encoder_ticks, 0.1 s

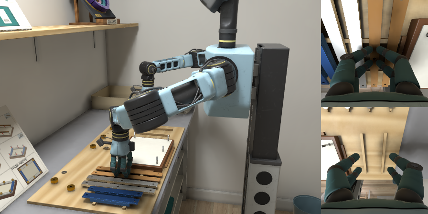R joints 72 68 -81 116 -99 86 -42, 422 -274 941, 0 0 -100, 0 -100 0, 64, tips 19 -40 131, 19 40 131, -19 40 131, -19 -40 131. L joints 76 56 -102 115 -107 73 -28, 400 206 857, 0 0 -100, 0 -100 0, 6, tips 19 11 131, 19 -11 131, -19 -11 131, -19 11 131. Torso joints 735. Base. Camera 56 1143 1403, 20 -94 -29, -98 -21 0
2870,2819,1125,3363,919,3025,1565,64,19,-40,131,19,40,131,-19,40,131,-19,-40,131,2918,2688,892,3357,829,2875,1732,6,19,11,131,19,-11,131,-19,-11,131,-19,11,131,735,0,0,2048

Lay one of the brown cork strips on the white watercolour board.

2870,2820,1126,3364,919,3025,1565,64,19,-39,131,19,39,131,-19,41,131,-19,-41,131,2941,2702,908,3380,854,2904,1729,0,19,3,127,19,2,125,-19,2,125,-19,-2,125,735,0,0,2048
